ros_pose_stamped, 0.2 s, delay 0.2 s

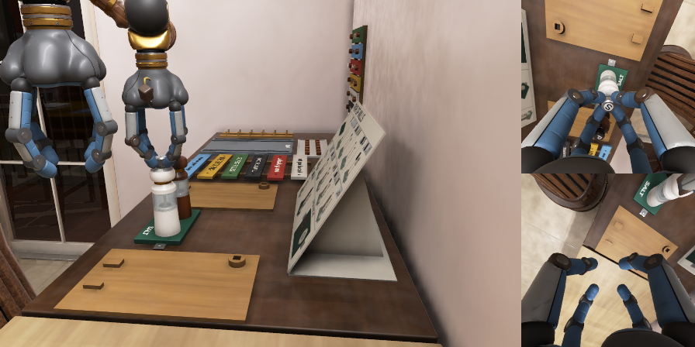R 516 -274 241, 0 0 -100, 97 -25 0, 60, tips 0 -40 179, 40 0 179, 0 40 179, -40 0 179. L 564 -43 180, 0 0 -100, -52 -85 0, 20, tips 0 21 178, 20 -1 178, -1 -19 179, -20 1 178. Base. Camera 862 -802 390, -11 95 -30, 99 11 -1
right_pose: {position: {x: 0.5157, y: -0.2745, z: 0.2411}, orientation: {x: -0.789, y: -0.614, z: -0.001, w: 0.001}}
right_gripper: {position: 0.0599}
right_thumb: {thumb_x: 0.0000, thumb_y: -0.0397, thumb_z: 0.1791}
right_index: {index_x: 0.0399, index_y: 0.0000, index_z: 0.1787}
right_middle: {middle_x: -0.0002, middle_y: 0.0398, middle_z: 0.1785}
right_ring: {ring_x: -0.0399, ring_y: -0.0003, ring_z: 0.1791}
left_pose: {position: {x: 0.5641, y: -0.0431, z: 0.1802}, orientation: {x: -0.963, y: 0.270, z: -0.001, w: 0.002}}
left_gripper: {position: 0.0202}
left_thumb: {thumb_x: 0.0000, thumb_y: 0.0207, thumb_z: 0.1782}
left_index: {index_x: 0.0197, index_y: -0.0008, index_z: 0.1784}
left_middle: {middle_x: -0.0009, middle_y: -0.0192, middle_z: 0.1786}
left_ring: {ring_x: -0.0203, ring_y: 0.0009, ring_z: 0.1781}
base: {forward: 0.0000, left: 0.0000, turn_left: 0.000}

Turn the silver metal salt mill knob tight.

right_pose: {position: {x: 0.5159, y: -0.2745, z: 0.2409}, orientation: {x: -0.789, y: -0.614, z: -0.001, w: 0.001}}
right_gripper: {position: 0.0601}
right_thumb: {thumb_x: 0.0000, thumb_y: -0.0398, thumb_z: 0.1791}
right_index: {index_x: 0.0394, index_y: 0.0006, index_z: 0.1789}
right_middle: {middle_x: -0.0003, middle_y: 0.0399, middle_z: 0.1785}
right_ring: {ring_x: -0.0400, ring_y: -0.0003, ring_z: 0.1791}
left_pose: {position: {x: 0.5644, y: -0.0429, z: 0.1799}, orientation: {x: -0.762, y: 0.647, z: -0.002, w: 0.003}}
left_gripper: {position: 0.0044}
left_thumb: {thumb_x: 0.0000, thumb_y: 0.0066, thumb_z: 0.1702}
left_index: {index_x: -0.0014, index_y: 0.0011, index_z: 0.1663}
left_middle: {middle_x: 0.0010, middle_y: 0.0019, middle_z: 0.1655}
left_ring: {ring_x: -0.0003, ring_y: 0.0000, ring_z: 0.1661}
